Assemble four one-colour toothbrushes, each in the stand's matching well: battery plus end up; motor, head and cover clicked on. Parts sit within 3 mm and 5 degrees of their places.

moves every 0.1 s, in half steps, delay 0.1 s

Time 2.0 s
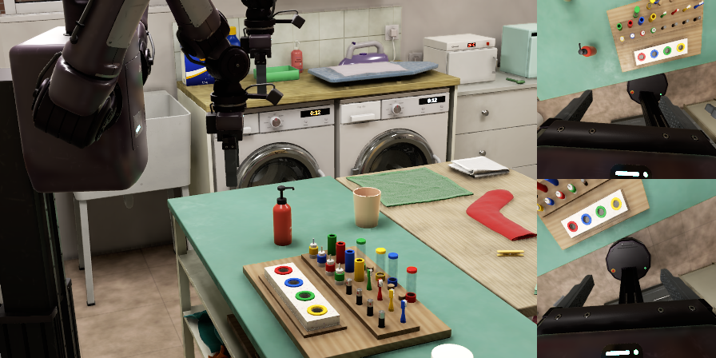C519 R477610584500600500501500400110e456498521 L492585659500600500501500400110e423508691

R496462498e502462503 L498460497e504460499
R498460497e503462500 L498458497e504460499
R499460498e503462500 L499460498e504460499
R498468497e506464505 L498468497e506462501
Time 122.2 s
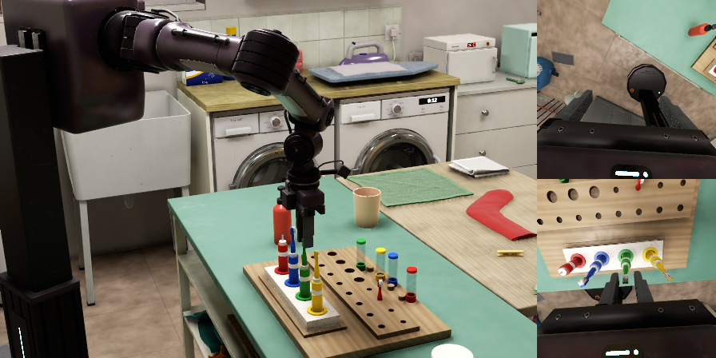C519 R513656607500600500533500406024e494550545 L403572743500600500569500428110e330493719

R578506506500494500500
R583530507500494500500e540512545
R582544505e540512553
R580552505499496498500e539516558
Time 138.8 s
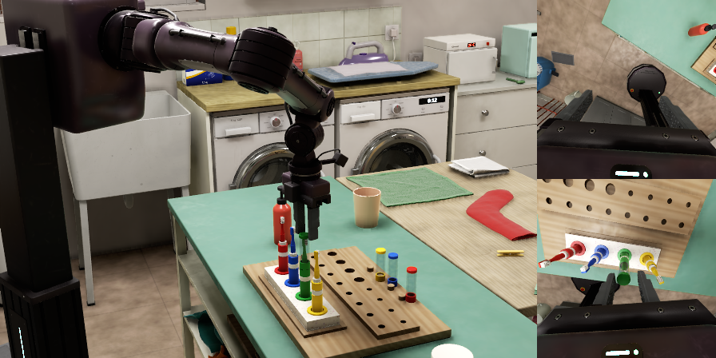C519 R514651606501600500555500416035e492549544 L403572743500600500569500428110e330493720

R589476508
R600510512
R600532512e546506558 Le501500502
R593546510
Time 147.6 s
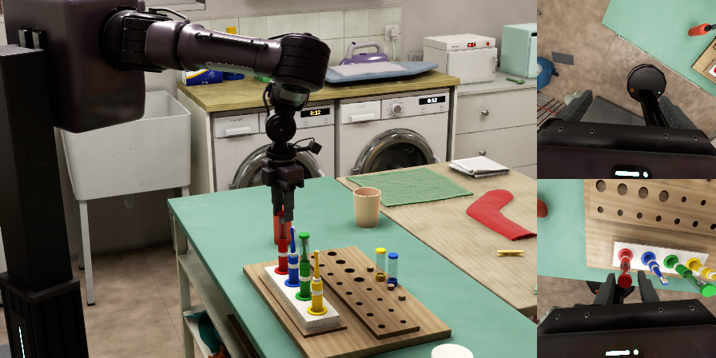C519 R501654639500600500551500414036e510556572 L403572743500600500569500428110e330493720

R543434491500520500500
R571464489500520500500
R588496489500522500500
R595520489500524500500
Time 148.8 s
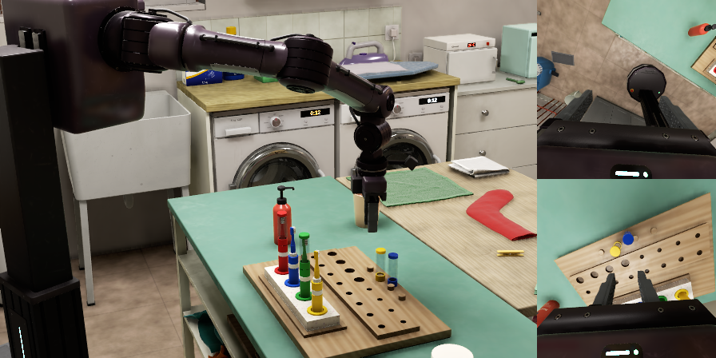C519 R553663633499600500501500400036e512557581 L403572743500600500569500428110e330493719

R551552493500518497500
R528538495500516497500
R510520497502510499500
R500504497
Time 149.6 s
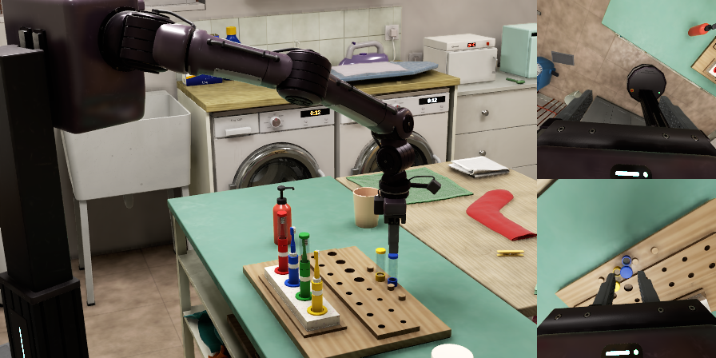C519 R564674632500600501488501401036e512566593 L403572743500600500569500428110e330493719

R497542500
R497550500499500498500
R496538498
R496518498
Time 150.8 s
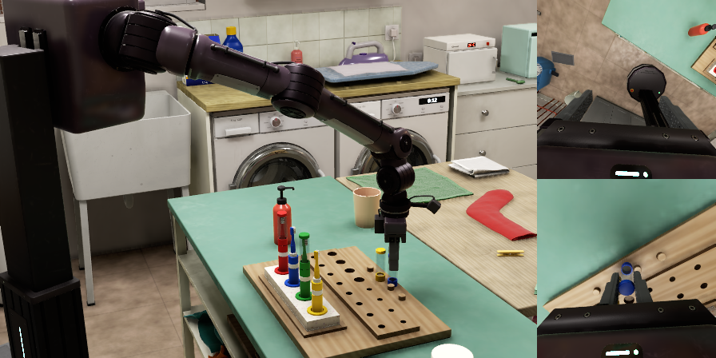C519 R564686632500600500488500401022e509574602 L403572743500600500569500428110e330493719

hold
R496494498
R496474498
R494448499500496500500
R489420498500488500500e516444454
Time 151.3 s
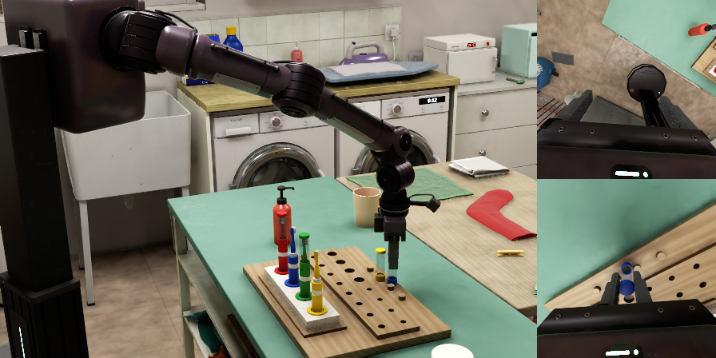C519 R564684632500600500488500401022e510572600 L403572743500600500569500428110e330493719

R479404495500482500500e513434442
R457404491500478500500
R434414490500474500500
R419426489500474503500
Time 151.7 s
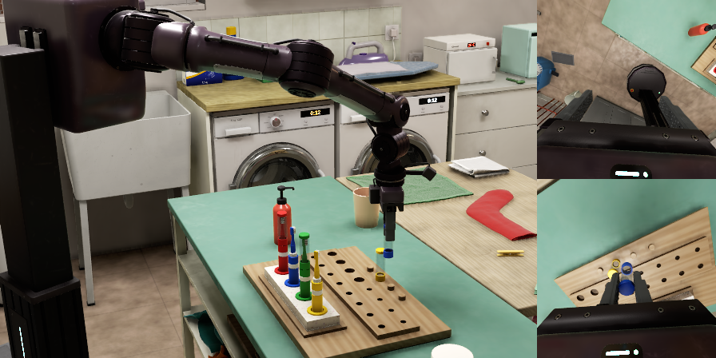C519 R560664631501600500500500400022e512559585 L403572743500600500569500428110e330493720

R410436488500472503500
R406446489498472501500
R401452489500472500500
R399458489501472502500
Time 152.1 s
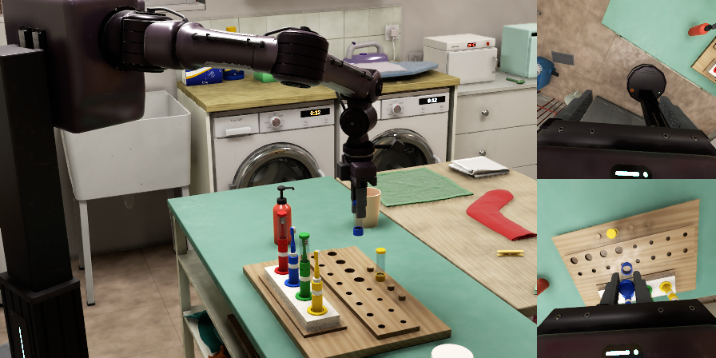C519 R541650628501600500521500402022e508552568 L403572743500600500569500428110e330493720

R396464486500472503500
R394468485498472501500
R399474486500474500500
R421490490501478502500
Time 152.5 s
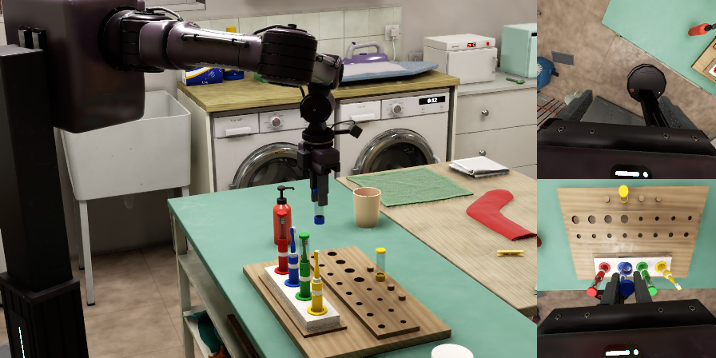C519 R518641625501600500542500409022e503550557 L403572743500600500569500428110e330493720

R447504494500480503500
R473506497
hold
hold
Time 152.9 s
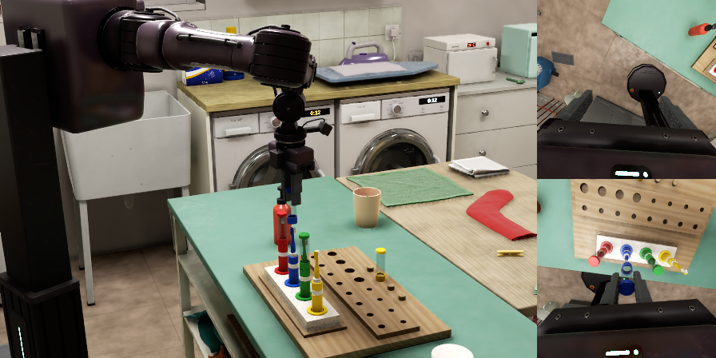C519 R506641623500600500554500416022e501550554 L402572743500600500569500428110e330493720

hold
hold
hold
hold
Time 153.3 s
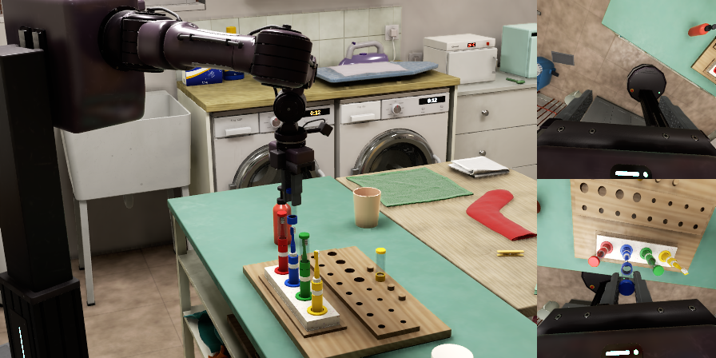C519 R506641623500600500554500416022e501550554 L403572743500600500569500428110e330493720

R497498500
hold
hold
hold
R499506498499498498500
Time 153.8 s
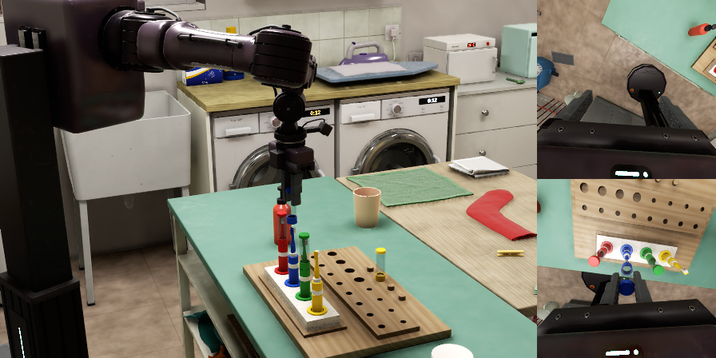C519 R506641623500600500554500416022e501550554 L403572743500600500569500428110e330493720

R500514500
R500520500
R499528498
R497542500e510502510
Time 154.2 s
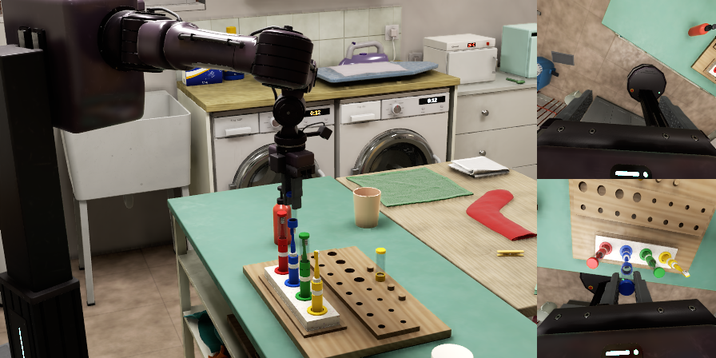C519 R507644623500600499554499416022e501551555 L403572743500600500569500428110e330493720

R497554500
R500552500
R499542498
R499530498
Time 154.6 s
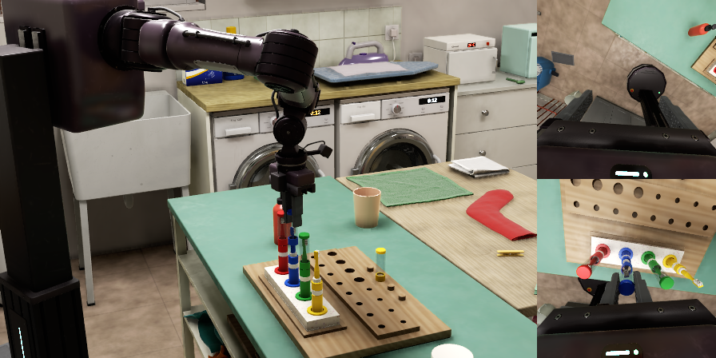C519 R507655624500600499554499416022e503552558 L403572743500600500569500428110e330493720

R496522498
R498520497
R498520494
R497520492
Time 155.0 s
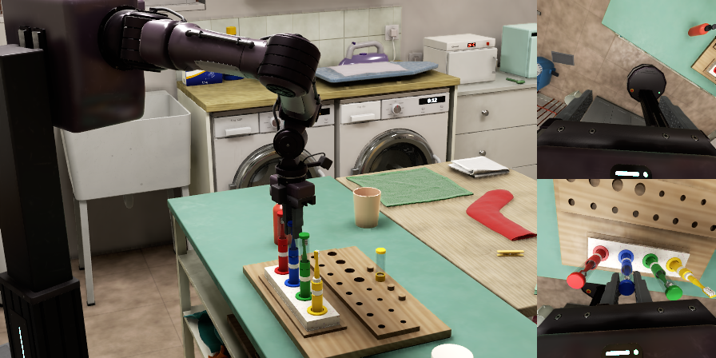C519 R507660624500600500554500416022e504554559 L403572743500600500569500428110e330493720

R499524491
R500526490
hold
hold
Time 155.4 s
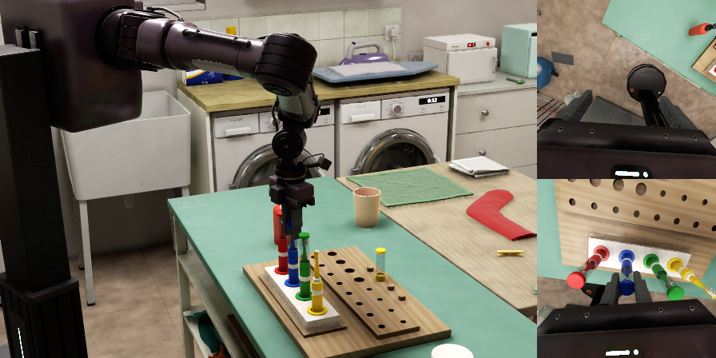C519 R506661624501600500555500416022e504554559 L402572743500600500569500428110e330493720

R500524490
R500522490
R500512490
R500500490500500500514
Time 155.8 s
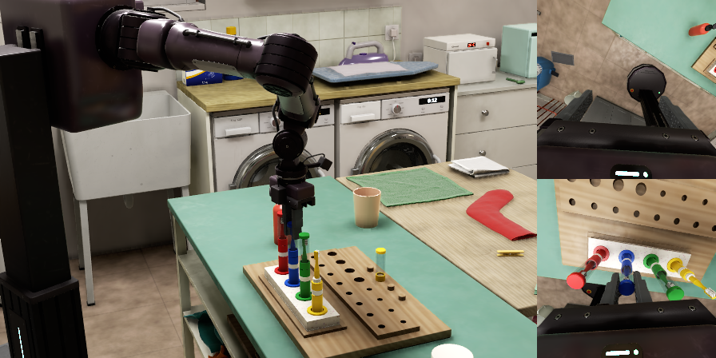C519 R506661624500600500555500416022e504554559 L402572743500600500569500428110e331493720

R500498493
hold
R498498494
hold
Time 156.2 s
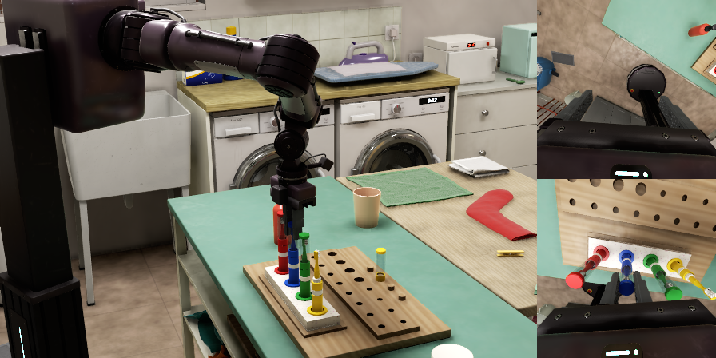C519 R507661623500600501555501416027e503554558 L403572743500600500569500428110e330493720

hold
R497496500
R498478501
R500458500
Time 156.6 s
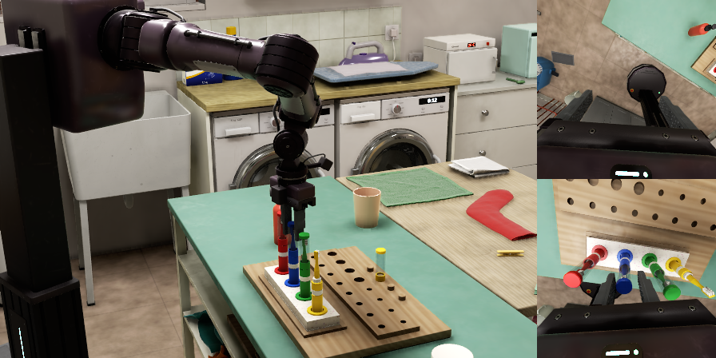C519 R507660622500600500555500416036e503554558 L403572743500600500569500428110e330493720

R508446501
R521444505
R545468515
R572498522
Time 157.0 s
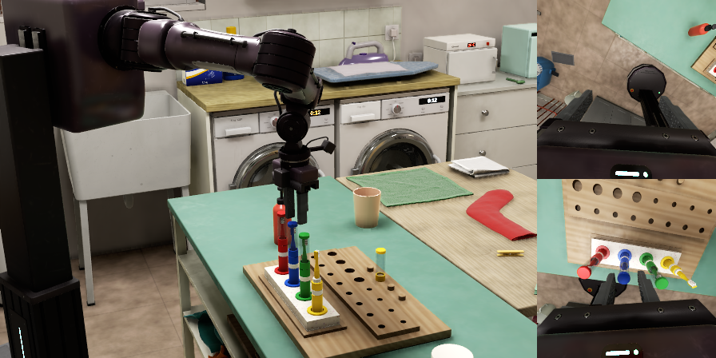C519 R509650623500600500555500416036e502551556 L403572743500600500569500428110e330493720

R586518527e530502552
R586532527
R586536527
R579542525
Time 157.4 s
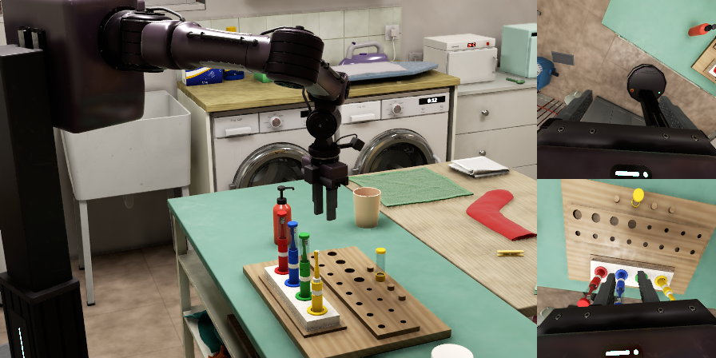C519 R527653629500600500555500416036e507552565 L403572743500600500569500428110e330493720

R578544523
R576546524
R576550524
R572550522
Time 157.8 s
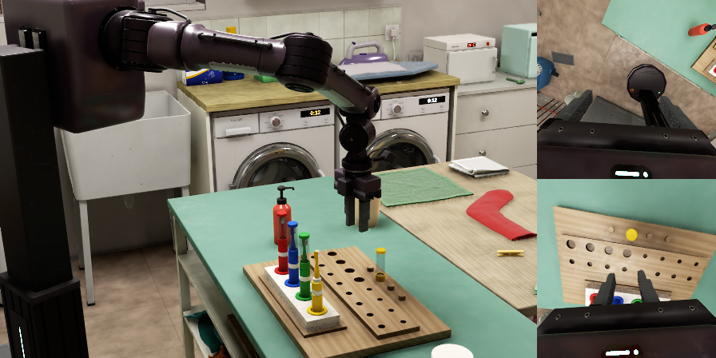C519 R543661634500600500555500416036e512557580 L403572743500600500569500428110e330493720

R550544516
R527534507
R511518502
hold
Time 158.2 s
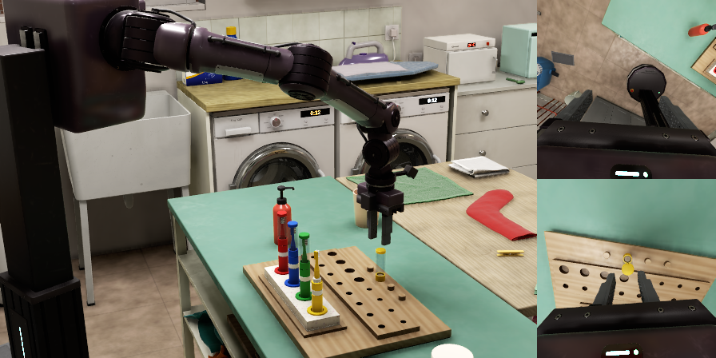C519 R557672639500600500555500416036e512564594 L403572743500600500569500428110e330493720

hold
hold
R499512498
R499526498
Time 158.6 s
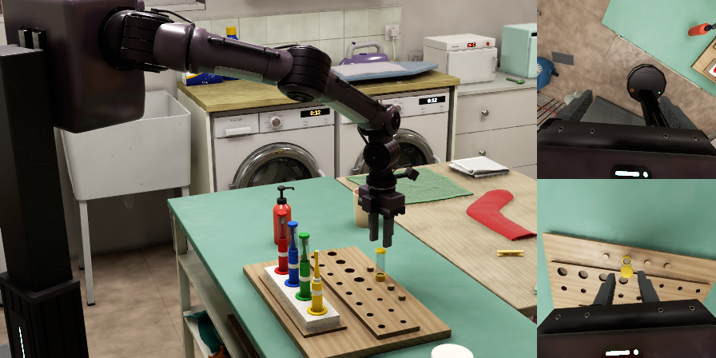C519 R558674639500600500555500416036e512564595 L402572743500600500569500428110e330493720

R497542500e496522535
R497550500500502500500
R497538500
R496520498
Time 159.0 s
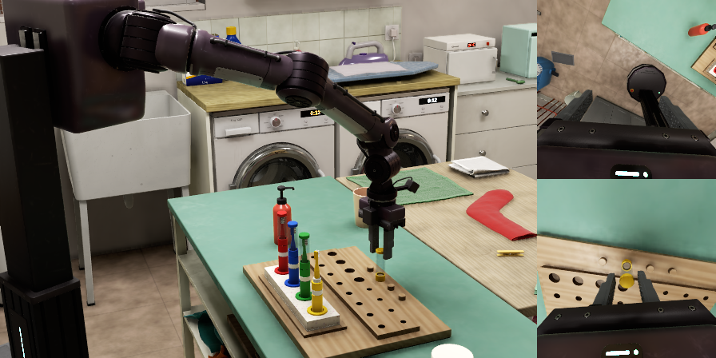C519 R558681639500600500554500416036e511569600 L403572743500600500569500428110e330493720

R499506498
R496500498
hold
R498498497500500500464
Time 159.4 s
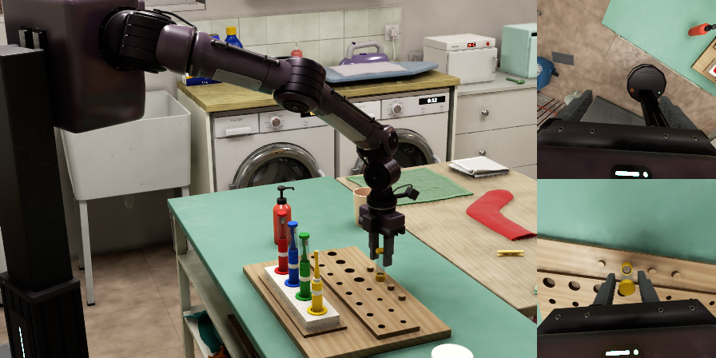C519 R558686639500600500554500416036e510571602 L403572743500600500569500428110e330493720

hold
R497498500
hold
hold
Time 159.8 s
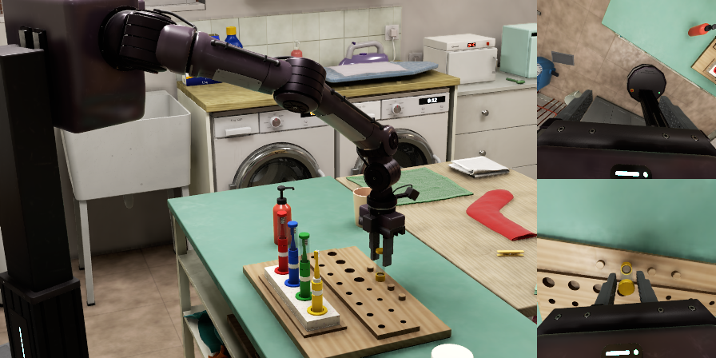C519 R558686639500600500554500416025e510571602 L403572743500600500569500428110e330493720

hold
R496494498
R496472498
R495446496
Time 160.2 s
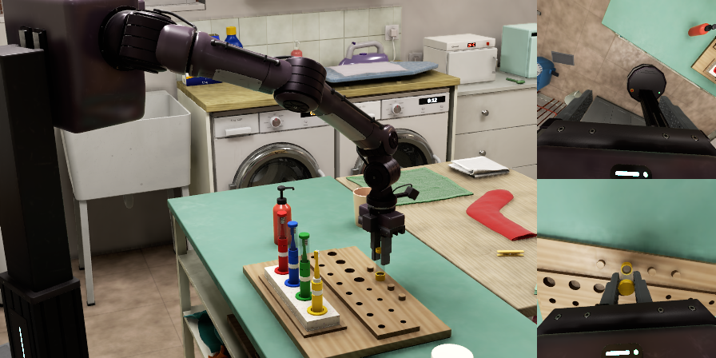C519 R558685639500600500554500416022e510571602 L403572743500600500569500428110e330493720

R487422485
R476408473
R461410456
R448420441
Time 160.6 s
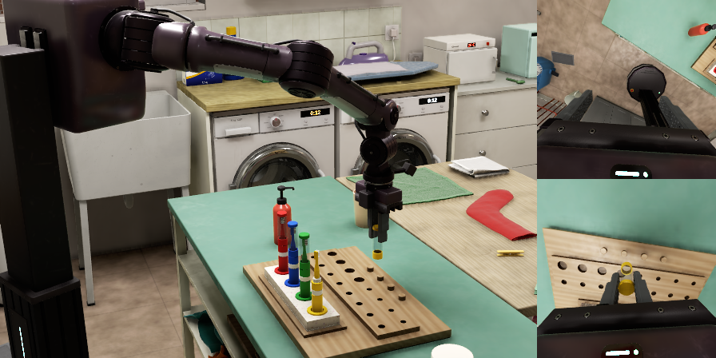C519 R555667635501600500554500416022e513561588 L403572743500600500569500428110e330493720

R441430434e478460407
R437438429
R435448426
R432452426
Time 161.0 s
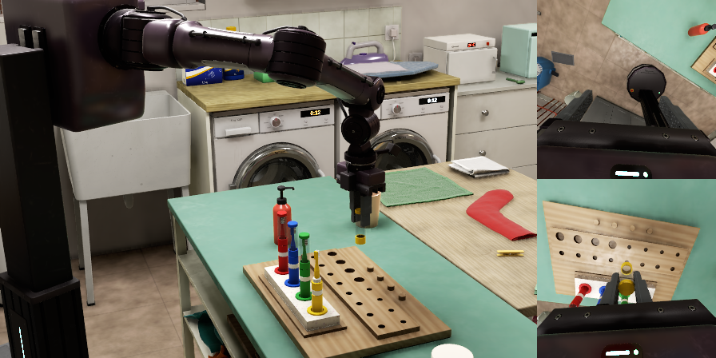C519 R542652620501600500554500416022e507552566 L403572743500600500569500428110e330492720

R431454424
R431460421
R431466421e429494428
R432472426e423498434
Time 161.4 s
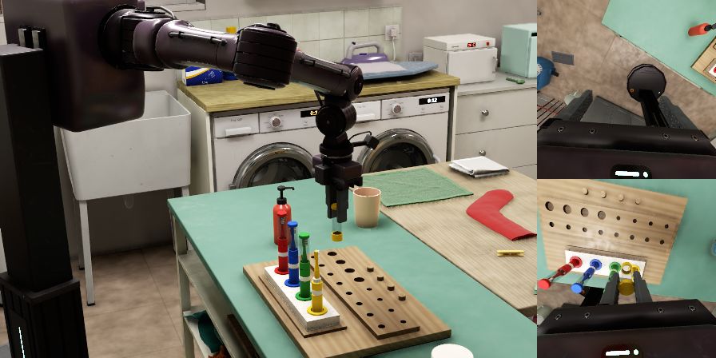C519 R527643602501600500554500416022e494548545 L403572743500600500569500428110e330492720

R445486441e441498451
R465498461e462498471
R482502481e485500489
Re500500497
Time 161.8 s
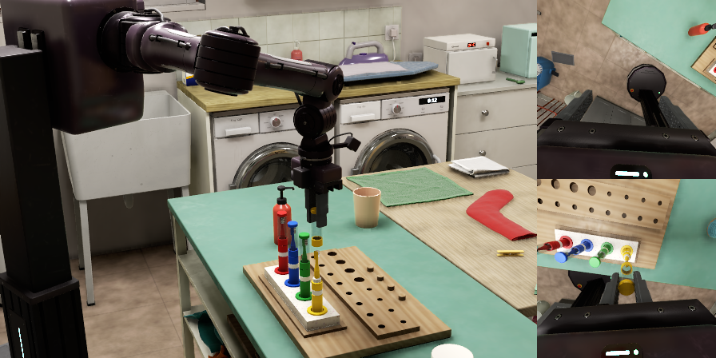C519 R517641591500600500554500416022e480547533 L402572743500600500569500428110e330493719

hold
hold
R497508500
R497516500
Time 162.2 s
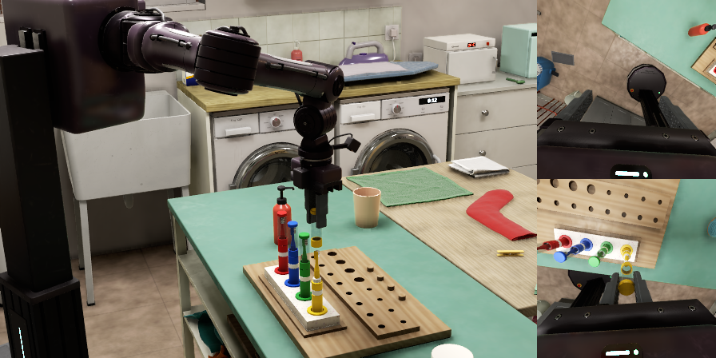C519 R518641591500600500554500416022e479547533 L403572743500600500569500428110e330493720

R499520498
R499526498
R498542501
R498554501
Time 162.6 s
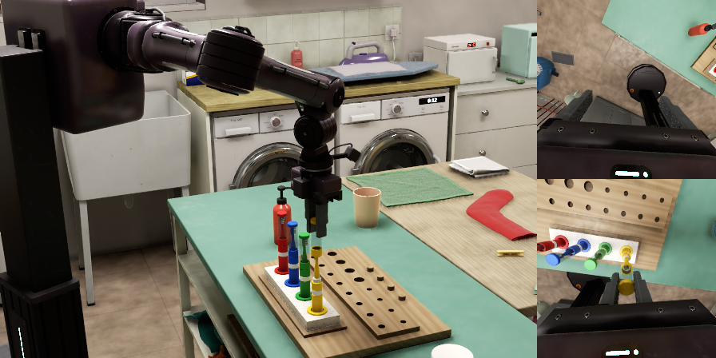C519 R518647591500600500554500416022e481547534 L403572743500600500569500428110e330493720

R497552500
R497540500
R497528500
R496522498
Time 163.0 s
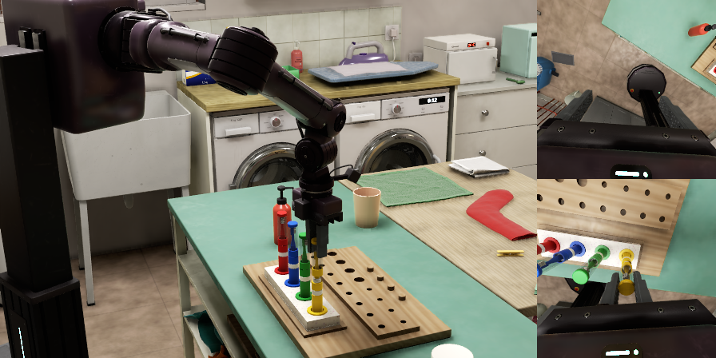C519 R518658591500600500554500416022e485548537 L403572743500600500569500428110e330493720

R499520498
R499520496
R497520492
R499524491
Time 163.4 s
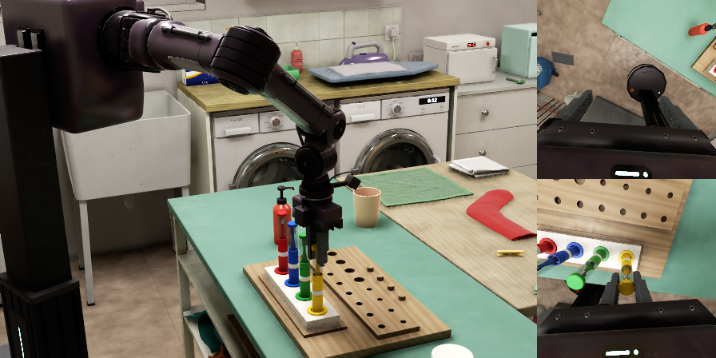C519 R518661591500600500554500416022e487548539 L402572743500600500569500428110e330493720

R499526491
hold
hold
hold
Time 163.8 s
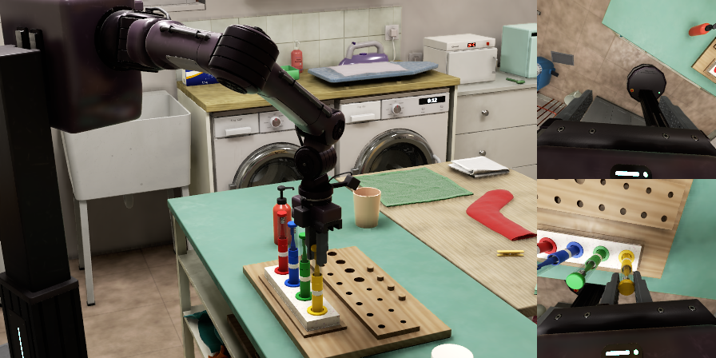C519 R518661591500600500554500416022e487548539 L402572744500600500569500428110e331493720

R499512491
R499500491499500498514
R500500493
hold
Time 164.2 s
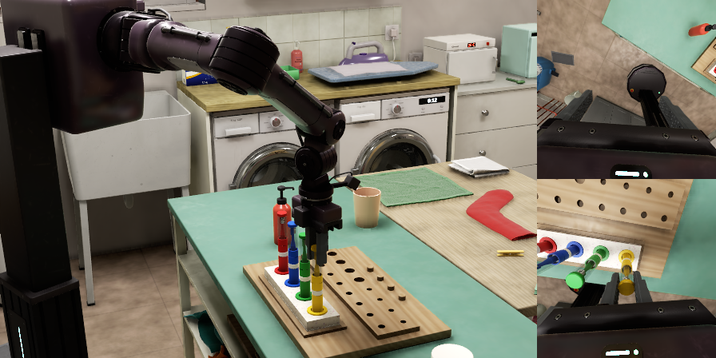C519 R518661591500600501554501416022e486548538 L403572743500600500569500428110e331493720

hold
R498498497
hold
R498494501
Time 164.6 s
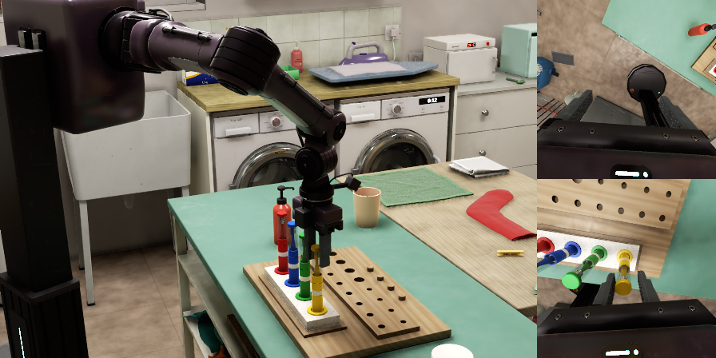C519 R518661590500600500554500416036e486548538 L403572743500600500569500428110e330493720

R498480501
R497462500500500500534
R501440502e478500484
R508424504e480502485
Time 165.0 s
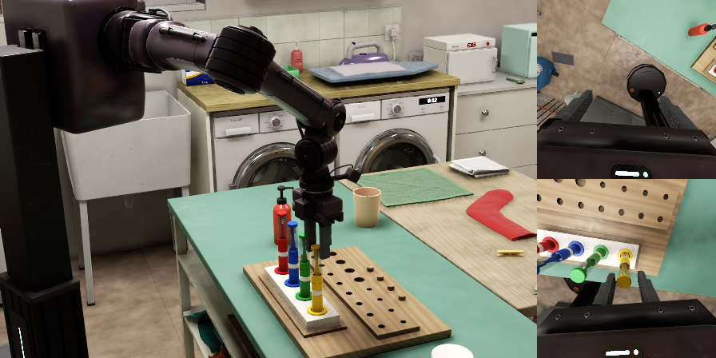C519 R518657590501600500554500416036e484547537 L403572743500600500569500428110e330493720

R526424509e500502500
R542436514e520504515
R543454516
R532470514
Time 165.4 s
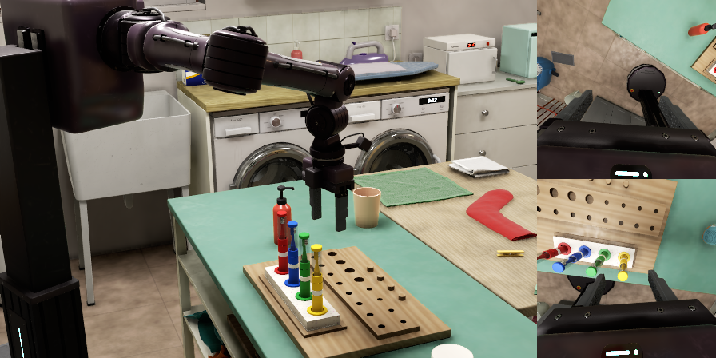C519 R525640592501600500554500416070e483548536 L402572743500600500569500428110e330493720

R515484507
hold
hold
hold
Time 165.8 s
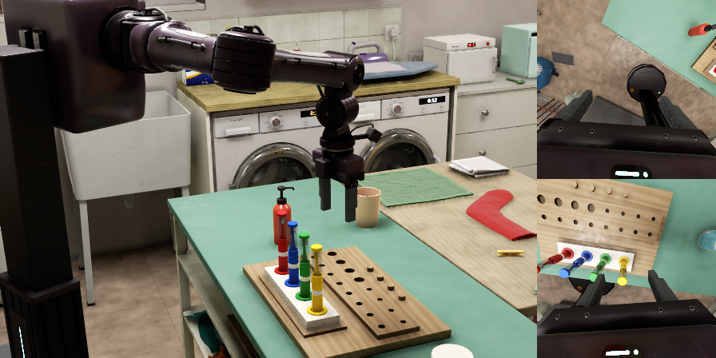C519 R529637594500600500554500416070e485548537 L403572743500600500569500428110e330493720

hold
hold
hold
hold
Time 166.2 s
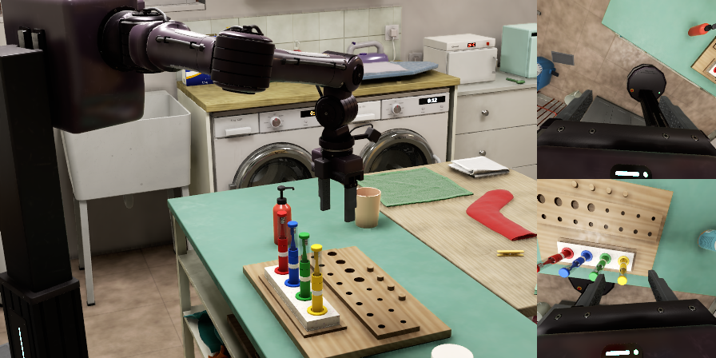C519 R528637593500600500554500416070e485548537 L403572743500600500569500428110e330493720

hold
hold
R497498500
hold
